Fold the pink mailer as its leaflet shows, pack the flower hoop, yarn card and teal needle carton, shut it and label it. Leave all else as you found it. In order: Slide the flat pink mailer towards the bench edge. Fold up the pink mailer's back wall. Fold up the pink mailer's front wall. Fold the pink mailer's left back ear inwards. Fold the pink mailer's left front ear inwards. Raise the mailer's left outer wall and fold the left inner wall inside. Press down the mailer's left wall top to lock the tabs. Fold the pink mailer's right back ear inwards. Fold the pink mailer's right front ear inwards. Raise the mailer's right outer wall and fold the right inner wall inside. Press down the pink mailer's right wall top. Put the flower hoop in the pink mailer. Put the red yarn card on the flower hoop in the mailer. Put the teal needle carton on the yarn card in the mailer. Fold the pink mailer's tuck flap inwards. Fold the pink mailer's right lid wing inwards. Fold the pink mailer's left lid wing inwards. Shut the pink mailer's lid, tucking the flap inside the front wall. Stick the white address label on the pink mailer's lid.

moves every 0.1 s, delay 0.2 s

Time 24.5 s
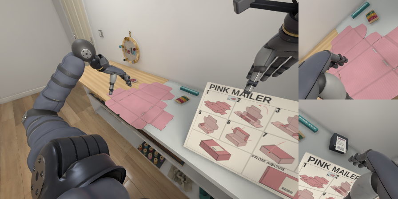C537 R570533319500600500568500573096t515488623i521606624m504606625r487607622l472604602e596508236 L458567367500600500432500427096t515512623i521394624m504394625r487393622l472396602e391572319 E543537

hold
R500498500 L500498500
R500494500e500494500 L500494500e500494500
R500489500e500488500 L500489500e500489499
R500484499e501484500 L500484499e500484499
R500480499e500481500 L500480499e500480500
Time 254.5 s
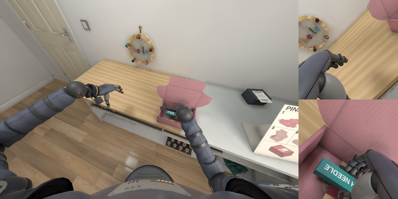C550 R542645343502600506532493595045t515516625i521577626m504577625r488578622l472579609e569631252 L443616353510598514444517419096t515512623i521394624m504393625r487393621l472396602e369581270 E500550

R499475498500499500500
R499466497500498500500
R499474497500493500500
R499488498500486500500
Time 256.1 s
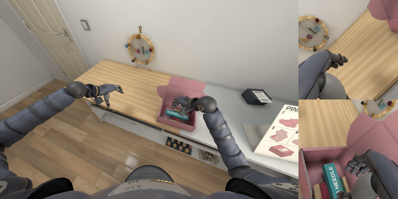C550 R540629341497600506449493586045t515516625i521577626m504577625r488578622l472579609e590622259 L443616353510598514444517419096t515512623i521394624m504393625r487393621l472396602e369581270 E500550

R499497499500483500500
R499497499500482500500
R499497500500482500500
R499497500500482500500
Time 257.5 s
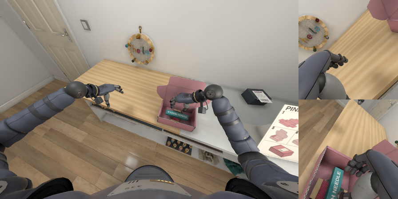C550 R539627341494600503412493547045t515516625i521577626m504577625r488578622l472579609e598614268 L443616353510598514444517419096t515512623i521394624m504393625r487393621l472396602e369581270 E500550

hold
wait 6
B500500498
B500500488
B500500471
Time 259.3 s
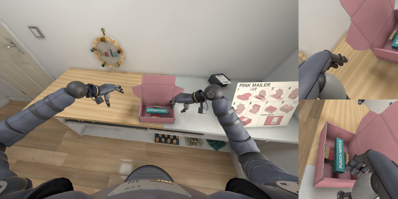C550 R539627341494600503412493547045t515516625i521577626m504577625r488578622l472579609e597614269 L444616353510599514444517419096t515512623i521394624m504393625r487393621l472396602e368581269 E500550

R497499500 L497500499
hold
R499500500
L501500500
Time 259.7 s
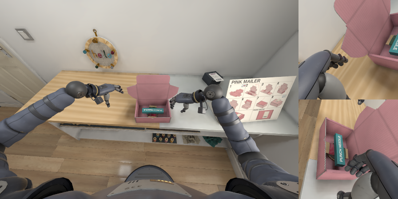C550 R539627341494600503412493547045t515516625i521577626m504577625r488578622l472579609e598614268 L443616353510598514444517419096t515512623i521394624m504393625r487393621l472396602e369581270 E500550

hold
hold
hold
hold
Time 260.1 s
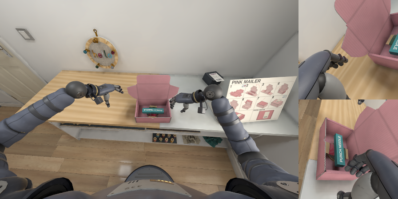C550 R539627341494600503412493547045t515516625i521577626m504577625r488578622l472579609e598614268 L443616353510599514444517419096t515512623i521394624m504393625r487393621l472396602e369581270 E500550

hold
hold
hold
hold
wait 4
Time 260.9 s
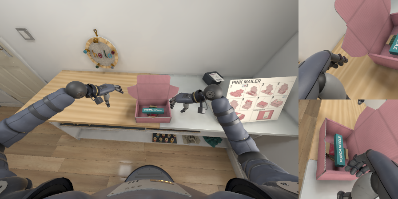C550 R539627341494600503412493547045t515516625i521577626m504577625r488578622l472579609e598614268 L443616353510598514444517419096t515512623i521394624m504393625r487393621l472396602e369581270 E500550

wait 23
Rt500507500i500494500m500495500r500495500l500496500 L507499493505502496500t500487502i500506501m500507500r500506500l500505503
L513498486511504491500t500482502i500511501m500512500r500512500l500509505
Rt500507500i500494500m500495500r500494500l500496500 L515498482513505489500t500484501i500510501m500512500r500513500l501509504
R499500500500499500500t500504500i500496500m500495500r500495500l500496500 L515498482513506489500t500488500i500512500m500512500r500512500l501509504
R497501503500494499500t501508498i500495499m500498500l500495500 L516499483512506489500t500489500i500512500m500512500r500513500l500508503
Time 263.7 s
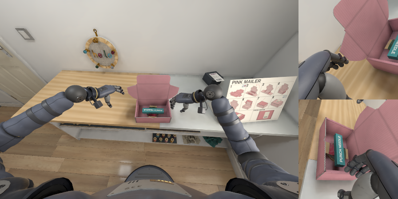C550 R539627341494600503412493547034t515523625i521571626m504572625r488573622l472576609e598614268 L448615348521594526442534425077t515496625i521405625m504404625r487404621l472404607e366581263 E500550

R494502507500488499500t500501500i500498500m500498500l500497500 L516499484512505489500t500493500i500511500m500512500r500512500l500513502
R492503508500485498500m500499500l500498500 L516499484512505490500t500494500i500511500m500512500r500512500l500513501
R491503508499485498500i500501500 L517497485512504490500i500505500m500505500r500505500
R492503507499485498500t500499500 L524489494508500493500t500497500i500505500m500505500r500505500
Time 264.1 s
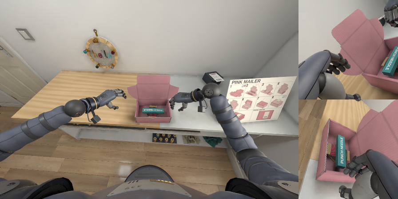C550 R537628343496600502406495533027t515526624i521568626m504569625r488569622l472571609e596612274 L456614341538583540444556439053t515487625i521418626m504418625r487419621l473419610e365583254 E500550

R492503507500485498500 L532481504503495497500t500497500i500503500m500503500
R493503508500485499500 L537474511501491500500t500501500i500501500m500501500
R493503509500485499500 L538471514500489501500t500491498i500505499m500503499
R492503508500485498500 L538471514499489501500t500498500i500501500m500501500
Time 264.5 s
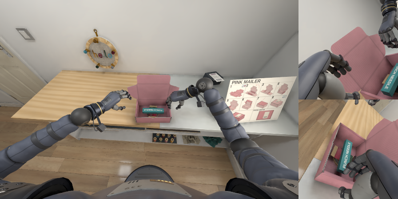C550 R534629346498600501401498513028t515525624i521568625m504569625r488569622l472571609e592610283 L467608342542577548450564441046t515484625i521423626m504423625r487423621l473422609e377602256 E500550

R493504507499487498500 L538471514499489501500t500492499i500504499m500502499
R495510508499492499500 L538471513499489500500t499503501i500499501m500500501
R499517509 L538471514499489500500i500499500
R501519508 L539473515499489501500
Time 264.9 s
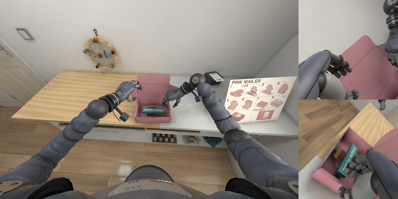C550 R530632350500600499400500491028t515525624i521568625m504569625r488569622l472571609e587607289 L486593349531578554462562432038t515478624i521426625m504425625r487424621l473422609e403617274 E500550

R501518508 L538477518498488502500e560491541
R500515507 L537485524495487502500e547477544
R499512506 L536493529493486502500e538466545
R499511506 L534496532493485502500e543467536
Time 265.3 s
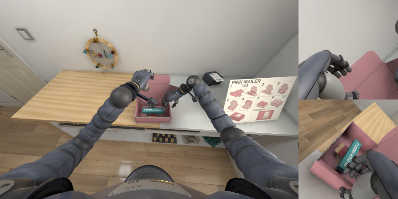C550 R530640354500600499400500491028t515525624i521568625m504569625r488569622l472571609e584608290 L502584358519581555474558423043t515482625i521424625m504424626r487424621l473422609e428613293 E500550

R500509506501500500500 L532496530493486502500e547474524
R501505503 L520497517496491501500
L507499505
L499500500500500500500
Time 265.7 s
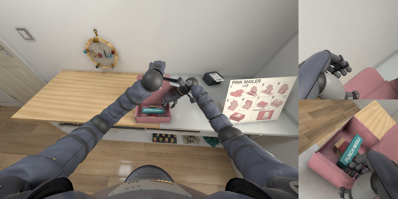C550 R530643356500600500400500491028t515525624i521568625m504569625r488569622l472571609e583608290 L514582369507586550487550414043t515482625i521424625m504424626r487424621l473422609e445601304 E500550

hold
L499501500
hold
R501500500
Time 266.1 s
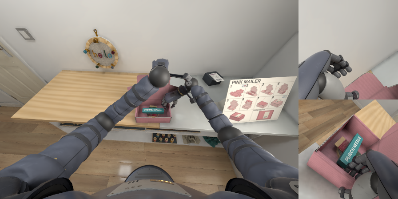C550 R530643356500600500400500491028t515525624i521568625m504569625r488569622l472571609e584608290 L514582369507587550488550414043t515482625i521424625m504424626r487424621l473422609e446601305 E500550

R501500500 L500501499
hold
hold
L500500500
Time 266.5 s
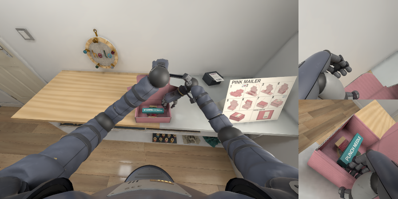C550 R531643356500600500400500491028t515525624i521568625m504569625r488569622l472571609e584608290 L514583369507587550488550414043t515482625i521424625m504424626r487424621l473422609e446601305 E500550

hold
Rt500505500i500496500m500495500r500494500l500495500
hold
Rt500505500i500496500m500495500r500494500l500495500
Rt500504500i500496500m500495500r500494499l500494500
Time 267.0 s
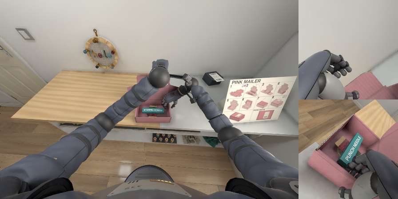C550 R531643356500600500400500491024t515527624i521566625m504566625r488566622l472568609e584608290 L514583369507587550488550414043t515482625i521424625m504424626r487424621l473422609e446601305 E500550

Rt500504500i500496500m500495500r500494500l500494500
Rt500504500i500496500m500495500r500494500l500494500
Rt500504500i500495500m500495500r500495500l500494500
Rt500504500i500495500m500495500r500494500l501494500
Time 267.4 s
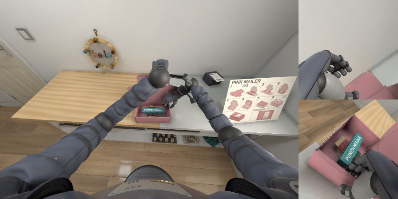C550 R531643356500600500400500491013t515533624i521561625m504560625r488559622l472561609e583608290 L514583369507587550488550414043t515482625i521424625m504424626r487424621l473422609e446601305 E500550

Rt500504500i500495500m500495500r500494500l501494500
Rt500507498i499497499m500498499r500497500l500497500
Rt502523490i499489495m500495496r500496498
Rt505537480i499482491m500491494
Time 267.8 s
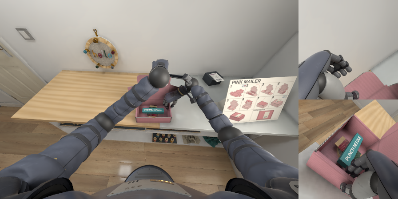C550 R530643356500600500400500491007t515534625i521557626m504556626r487554623l473554610e584608290 L514583369507587550488550414043t515482625i521424625m504424626r487424621l473422609e446601305 E500550

Rt506540477i499480490m501489494r501494497
Rt505539478i498479490r501493497
hold
Ri500478490
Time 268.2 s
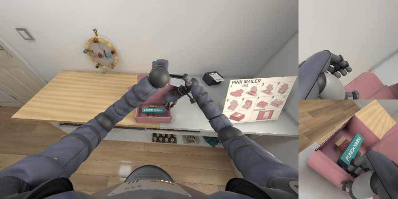C550 R531644356500600500400500491003t516538624i520557625m505556625r487554622l472554610e583608290 L514583369507587550488550414043t515482625i521424625m504424626r487424621l473422609e446601304 E500550

hold
hold
hold
R499498500
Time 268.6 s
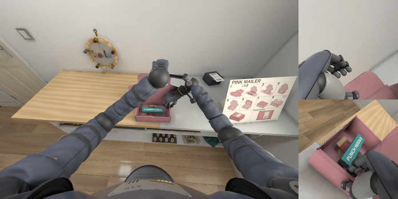C550 R531644356500600500400500491003t516538624i520557625m505556625r487553622l472554610e583608290 L514583369507587550488550414043t515482625i521424625m504424626r487424621l473422609e446601304 E500550

hold
R499499500
R499500500r502493497
hold
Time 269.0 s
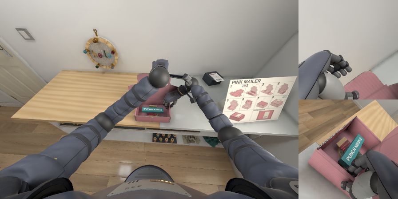C550 R530643356500600500400500491003t516538624i520557625m505555625r487553622l472554610e583608291 L514583369507587550488550414043t515482625i521424625m504424626r487424621l473422609e446601304 E500550

L500502500
R500501500t503537478m500489495 L501511500500502500500
R500503500 L501521499500503500500
R500503500 L501522496500503500500
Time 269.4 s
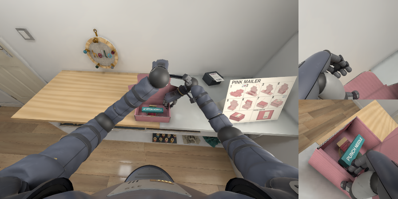C550 R530643356500600500400500491003t516538624i520557625m505555625r488553622l472554610e583608291 L514585369507587549487550414043t515482625i521424625m504424626r487424621l473422609e445602304 E500550

R500504499 L501518492500503500500
L500511487
L499505482
L499504480
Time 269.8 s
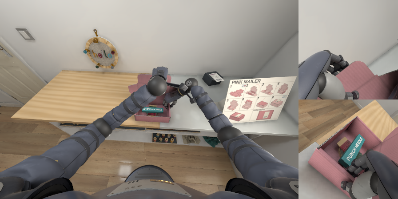C550 R530644356500600501400500491003t516538623i520557625m505555625r488553622l472554610e583608291 L515593366509587549484550415043t515482625i521424625m504424626r487424621l473422609e442607300 E500550

L499507480e495507493
L499512482i501503500m500501499
L499516484i501505500
L500520487
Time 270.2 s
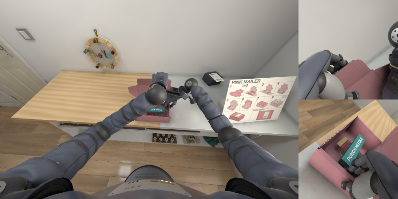C550 R530644356500600502400500491003t515538623i520557625m505555625r488553622l473554610e584609290 L514595357509586550484551415046t515482625i521420625m504422626r487423621l473422609e440611297 E500550

L500524491i500508500m500504499
L500526495r500501500
L500527499i500508500m500504500
L500525503i500506499m501504500
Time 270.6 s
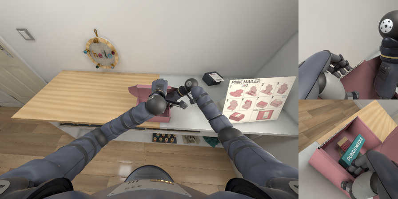C550 R530644356500600502400500491003t515538623i520557625m505555625r488553622l473554610e584608291 L514603353510586550484551416045t515482625i521423626m504422625r487424621l473422609e438615292 E500550

L500523506m501505500
L500519507i499500500e495502498
Rt503537479m500490495r500493496 L500516508i500496500m500504500e496500500
L500510507m500502501
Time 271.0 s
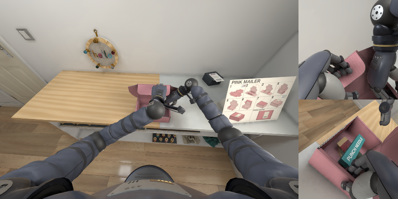C550 R530644356500600501400500491003t516538623i520557625m505555625r488553622l472554610e583608291 L514611354509586550484551415040t515482625i521429625m505426624r487424621l473422609e436617289 E500550

Li500497500m500500501
hold
L500501501i500498501m500498501
L500492497m499498501
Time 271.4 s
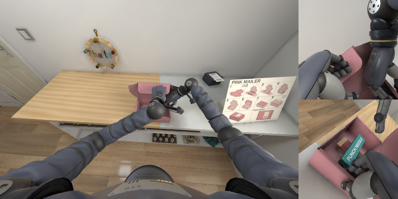C550 R530644356500600501400500491003t515538623i520557625m504555625r487553621l472554610e583608291 L515613355509586550484550415041t515482625i521425625m504428625r487424621l473422609e435617289 E500550

L499480494i500499500m499497501
L499472497
L500469503i500501499m500497500
L501466507i500501500e511485518
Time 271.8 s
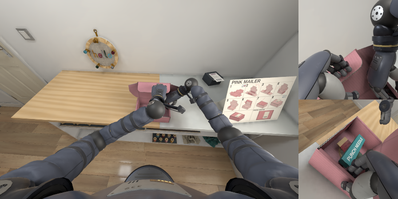C550 R530644356500600501400500491003t515538623i520557625m504555625r487553621l472554610e583608291 L514605353509586549484550415043t515482625i521424626m504425626r487424621l473422609e437616291 E500550

L501466509e510483519
L500478506
Rt502537480i499477489m501491496r502493497 Lm500501500
hold
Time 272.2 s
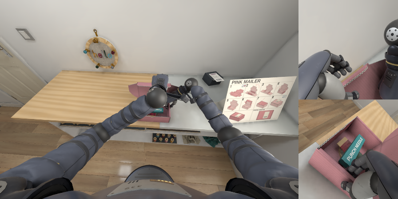C550 R530644356500600500400500491003t516538623i520557625m504555625r487553621l472554610e583608291 L514592356509587549484550415043t515482625i521425625m504423626r487424621l473422609e441610297 E500550

hold
Ri497479490
hold
L500500501
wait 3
Rt500520492i498489496m500495498r500497498 L493502487501498500500t500508500i500492500m500492500r500492500l500493500
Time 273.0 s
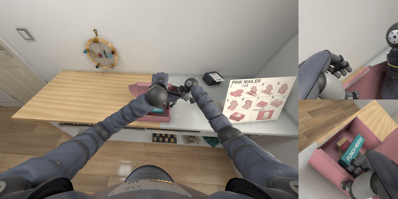C550 R530644356500600501400500491003t516538624i523557625m504555625r488552621l472554610e583608291 L514592356509587549484550415043t515482625i521425626m504425626r487424621l473422609e442610297 E500550

Rt500499500i500499500m500499500r500499500 L486504474502497499500t500516500i500484500m500484500r500484500l500485498
Rt500499500i500501500m500502500r500502500l500502500 L484504469502497499500t500519500i500480500m500480500r500482500l500483496
Rt500498500i501503500m500503500r500503500l500503500 L484507471502496500500r500487500
Rt500498500i501504500m500504500r500504500l500505500 L484520480499496501500r500493500e484511485
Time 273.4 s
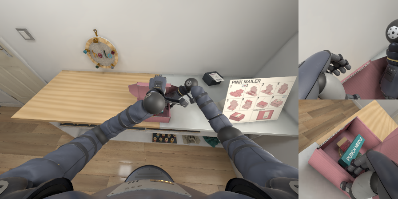C550 R530644356500600501400500491006t516535624i522558626m504556625r487553622l472554610e583608291 L510593347508585552487552416071t515496625i521410626m504410626r487410622l473408608e439614293 E500550

Rt500493500i500508500m500508500r500512500l499511500 L484533489497496501500e479512482
Rt499484500i499517499m500515500r500517500l499518500 L483538493496497500500e478513479
R499498500t499478500i498522499m500521500r500520500l499520501 L484539494495497500500e479512479
R500490497500502500500t499479500i499519500m500517501r500521500l499521500 L485538498494497501500e482508481
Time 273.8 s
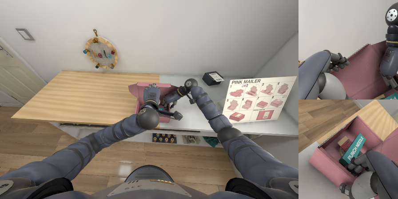C550 R530645356500600500400500491023t516528624i523567625m504565625r487565621l472566610e583608290 L502605340505587550492550414084t514503625i521403626m504403626r487403622l473403606e430619285 E500550

R501483493500504500500m500514500l501513500 L489537504493498501500e486505486
R501478490500504500500r500509500l502506499 L494535515490499501500e493501496
R501476487499504500500i499501500l502503499 L498530523488499501500e501498504
R505477486498505502500 L500517517492500500500
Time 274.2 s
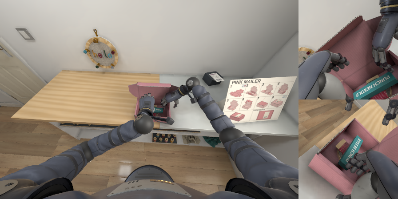C550 R530638353500600501400500496062t515508624i522586625m504585625r487585622l472586610e586608289 L497622342502592539494539408085t514503625i521403626m504403626r487403622l473403606e424622279 E500550

R512480485497506504500 L500505506
R520483485496509507500
R526487487495513509500
R529489489494514510500
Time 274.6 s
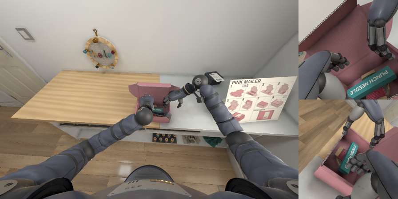C550 R537628346492600496401493509064t515507624i521586625m504586625r487586622l473588609e593609283 L497627346502595532494533406084t514503625i521403626m504403626r487403622l473403606e425621280 E500550

R528490490493513510500
R522492496493514510500
R516495502494514509500
R513496505494514509500
